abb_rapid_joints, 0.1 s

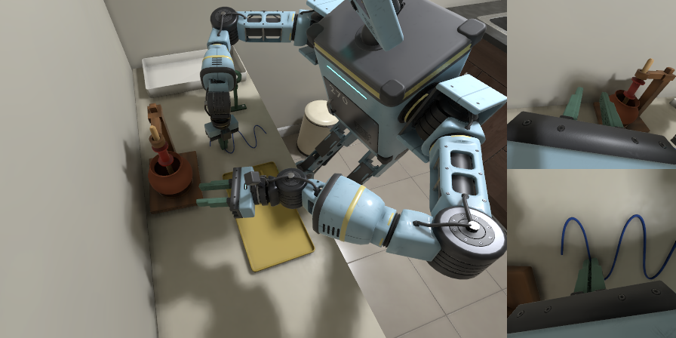R joints 118 40 -107 104 85 -73 155, 492 -187 12, 0 0 -100, -100 -1 0, 3. L joints 126 44 -108 108 0 -33 -83, 664 107 233, 85 -49 -20, -50 -86 -1, 32. Torso joints 377. Base. Camera 716 418 765, -30 -49 -82, -88 48 3
T_ROB_R: MoveAbsJ [117.9,39.6,-107.1,104.2,84.5,-72.8,155.1], vmax, fine, tool0;
T_ROB_R: g_MoveTo 2.6;
T_ROB_L: MoveAbsJ [125.5,44.0,-107.5,108.4,0.2,-32.8,-82.8], vmax, fine, tool0;
T_ROB_L: g_MoveTo 32.0;
Set_torso [377.4];
Set_base [0.0,0.0,0.0];

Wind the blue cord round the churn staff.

T_ROB_R: MoveAbsJ [117.9,39.7,-107.0,104.4,85.0,-73.1,155.1], vmax, fine, tool0;
T_ROB_R: g_MoveTo 0.6;
